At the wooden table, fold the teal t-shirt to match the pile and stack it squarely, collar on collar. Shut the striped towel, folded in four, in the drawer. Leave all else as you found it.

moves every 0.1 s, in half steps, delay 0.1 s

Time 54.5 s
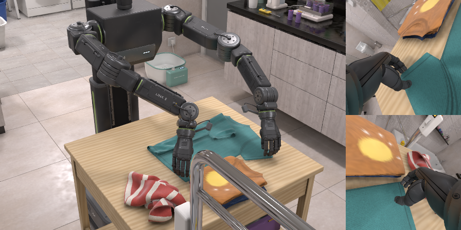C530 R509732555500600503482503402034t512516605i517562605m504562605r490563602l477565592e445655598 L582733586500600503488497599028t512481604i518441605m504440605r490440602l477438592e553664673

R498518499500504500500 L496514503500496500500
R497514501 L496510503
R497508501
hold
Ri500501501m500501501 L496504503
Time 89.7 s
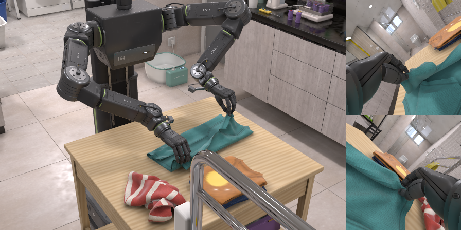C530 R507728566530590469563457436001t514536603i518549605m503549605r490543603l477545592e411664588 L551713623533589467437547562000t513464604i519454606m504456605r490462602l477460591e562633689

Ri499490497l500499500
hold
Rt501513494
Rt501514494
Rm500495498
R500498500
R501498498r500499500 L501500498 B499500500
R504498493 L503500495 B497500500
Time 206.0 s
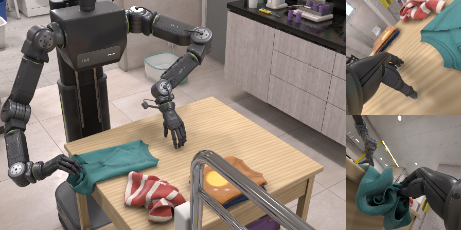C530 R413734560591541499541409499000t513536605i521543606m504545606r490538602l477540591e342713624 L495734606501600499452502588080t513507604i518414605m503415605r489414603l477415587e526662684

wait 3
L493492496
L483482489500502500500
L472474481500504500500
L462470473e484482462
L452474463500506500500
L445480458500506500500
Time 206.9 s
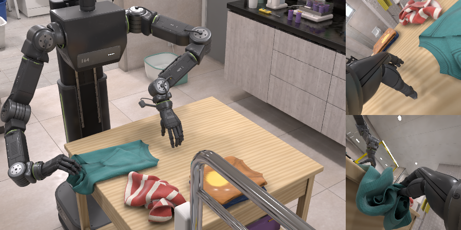C530 R413734561591541499541409499000t513536605i521543606m504545606r490538602l477540591e342713624 L492731603501600499453502588080t513507604i518414605m503415605r489414603l477415587e525661681

L436488450500508500500
L429494447
L423498444500508500500e446510431
L423498444e444508434
L426498448497506501500e444506439
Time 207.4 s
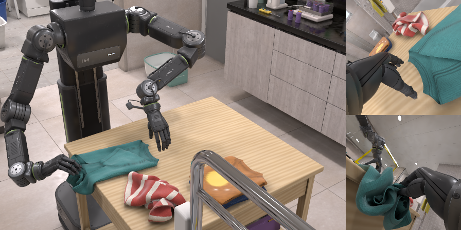C530 R413734560591541499541409499000t513536605i521543606m504545606r490538602l477540591e342713624 L479729593501600499457501590080t513507604i518414605m503415605r489414603l477415587e517661669

L430500452
L439512461
L451524469
L467532481
L482534491
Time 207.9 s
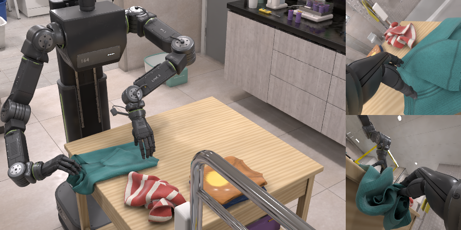C530 R413734560591541499541409499000t513536605i521543606m504545606r490538602l477540591e342713624 L466731584501600499459501591080t513507604i518414605m503415605r489414603l477415587e507663658

L494524499
L498514504
hold
hold
hold
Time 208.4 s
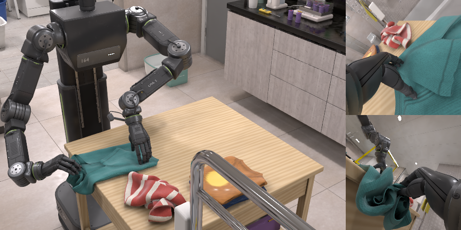C530 R413734561591541499541409499000t513536605i521543606m504545606r490538602l477540591e342713624 L464735582501600498459502591081t512507604i518414605m503414605r489414603l477415587e504667657

L504504505
L511504510i500501500
L518502514500498500500t501500500m501500500
L522502518
R501498503 L526502520i499501500
L526504520500498500500t498499500
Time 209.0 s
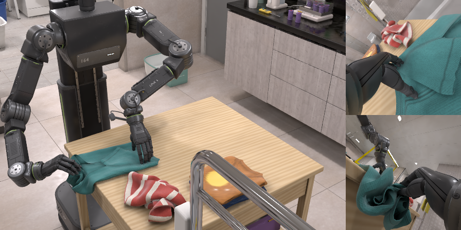C530 R412734560591541499541409499000t513536605i521543606m504545606r490538602l477540591e342713624 L465735583500600498459502591081t514507604i518414605m504414605r489414603l477415587e505667658

L524504519t497499500e516494513
L520504517
R501498503 Lt496499500m499501500
Lm499501501
L506502505t495499500m498501501
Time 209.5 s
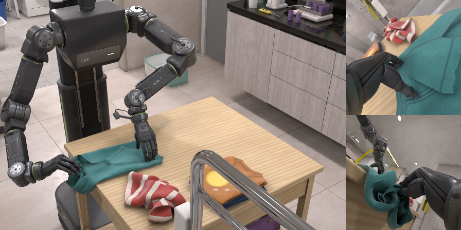C530 R412734561591541499541409499000t513536605i521543606m504545606r490538602l477540591e342713624 L469735586500600498458502591081t515508604i517415605m504414605r489414603l477415587e509666660

Lt495498500i501500500
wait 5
Lt498498500
hold
Lt499498500
Rt503525489i495486494
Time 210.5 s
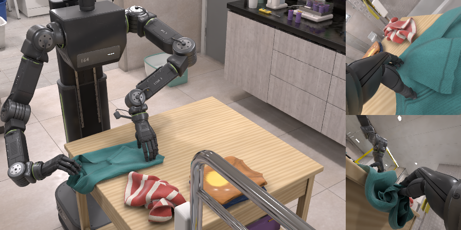C530 R412734561591541499541409499000t513536605i521543606m504545606r490538602l477540591e342713624 L469735586501600498458502591080t512507604i518415605m503414605r489414603l477415587e509665661

Rt502515493i496491496m500496497r499505500l499505501 Lt499497500
Rt501500498i498504500m500504499r499512501l499509501 Lt500496500
Rt501491499i499508499m500507499r499513500l500512500
Rt501489500i499509499m500507500r500510500l500510500 Lt500497501
Rt501489500i498508499m500505500l500506500 Lm500501500
Rt500496500i499503500m500502500r501502500l500503500
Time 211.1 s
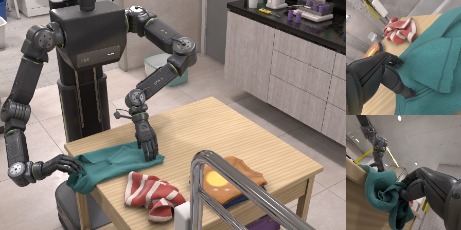C530 R412734561591541499541409499009t512529604i518550605m503551605r489551602l476551592e342713624 L469735586501600498458502591077t512504604i518415605m503414605r489414603l477415587e509665661

Lt500499500
Rt500497500i500503500m500504500r500505500l501506500 Lt501499500
Rt500495500i500505500m500506500r500506500l501507500
Rm500505500
Rl500502500
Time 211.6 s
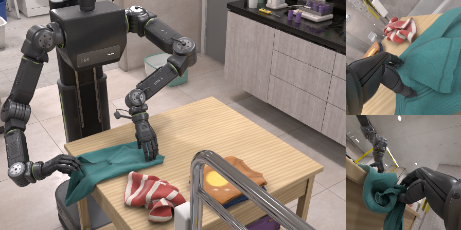C530 R413734561591541499541409499021t513523604i517556605m503556605r489557602l477559592e342713624 L469735586501600498458502591077t512504604i518415605m504414605r489414603l477415587e509665661

R499498502t500497500i500503500m500503500r500503500l500503500
R495498502t500497500i500503500m500503500r500503500
R488498501t500496500i500504500m500503500r500504500l500504500
R483498498t500494500i500505500m500505500r500505500l500505500
R477498497t500496500m500503500r500503500l500503500 Lt501499500
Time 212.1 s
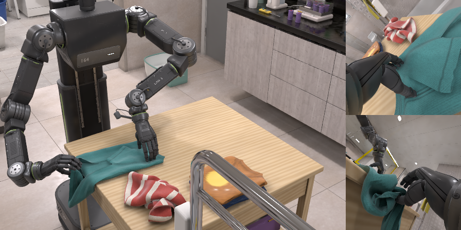C530 R412734560591541499541409499031t512518604i517561605m503561605r489562602l477563592e342713624 L470735586501600498458502591077t512504604i518415605m504414605r489414603l477415587e509665661

R471498496t500494500i500506500m500506500r500506500l500506500 Lm499501500
R466498496t500497500i500503500m500503500r500503500l500503500
R464498495t500495500i500505500m500505500r500505500l500505500 Li500499500
R462496496i500502500l500502500
R462494496t501496500i500504500m500504500r500504500l500504500
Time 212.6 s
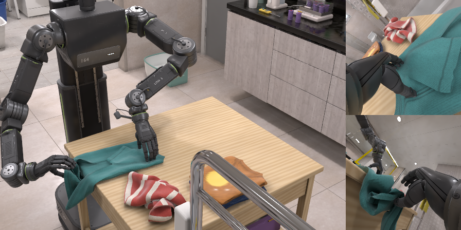C530 R406734559591541499541409499045t512511604i517568605m503568605r489568602l477570592e340712624 L469735586501600498458502591077t513504604i518415605m503414605r489414603l477415587e509665661

R462492496 Lt502499500
R462490496t500497500i500503500m500503500r500503500l500502500e479486493 Li499500500
R464488495i500502500l500501500e475482491
R468488497e473480491
R472490497e474478489
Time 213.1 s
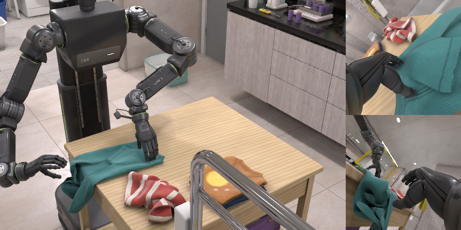C530 R399733558591541499541409499053t513506604i517572605m503572605r489573602l477575592e336709623 L469735586501600498458502591077t513504604i518414605m503414605r489414603l477415587e509665661

R478492500e478480491
R482492500e482484491
R488494501e489490494
Re496494495 Li500501501
Lt500499501m500501501
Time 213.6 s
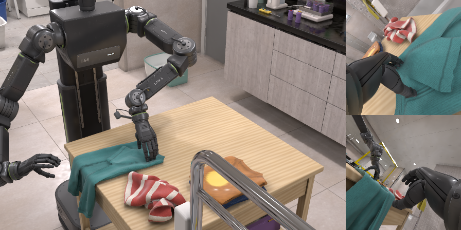C530 R394731557591541499541409499055t512506604i517573605m503573605r489574602l477575592e332706621 L469735586501600498458502591077t513504604i517414605m503414605r489414603l477415587e509665661

hold
Li501500500
hold
hold
hold
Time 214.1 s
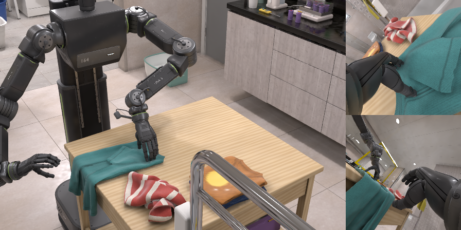C530 R393731557591541499541409499055t512506604i517573605m503573605r489574602l477575592e332705621 L470735586501600498458502591076t513504605i518416606m503415606r489414603l477415587e509665661

Li500498500
R503498504 Lm500500499
Lt500499500
hold
hold
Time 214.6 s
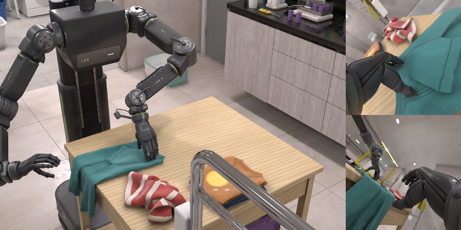C530 R393731557591541499541409499055t512506604i517573605m503573605r489574602l477575592e332706621 L470735586501600498458502591077t513504605i518414605m503414605r489414603l477415587e509665661

Lm500500501
hold
hold
R502498501
hold
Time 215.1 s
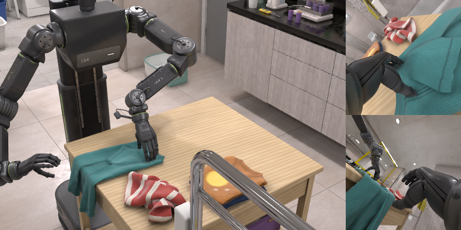C530 R393731557591541499541409499055t512506604i517573605m503573605r489574602l477575592e332706621 L470735586501600498458502591077t513504604i518414605m504414605r489414603l477415587e509665661

hold
hold
hold
hold
hold
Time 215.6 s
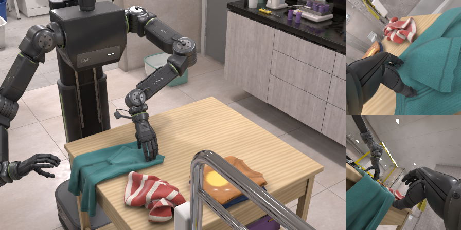C530 R394731557591541499541409499055t512506604i517573605m503573605r489574602l477575592e332706621 L470735586501600498458502591077t513504604i518414605m504414605r489414603l477415587e509665661

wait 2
L505504507
L509504509500498500500
L512504511m499501500
L516504513
L518504514
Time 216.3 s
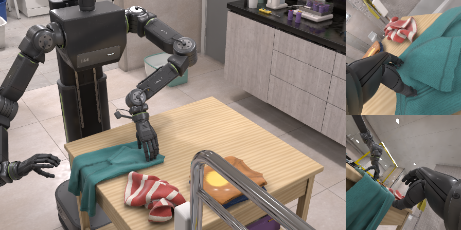C530 R393731557591541499541409499055t512506604i517573605m503573605r489574602l477575592e332706621 L470735587501600498457502590077t514503604i518414605m504414605r489414603l477415587e510665661

L518502516500498500500t498499500
L520502517t497499500
L522502518i500501500
L524502519500498500500
L526502520t497499500
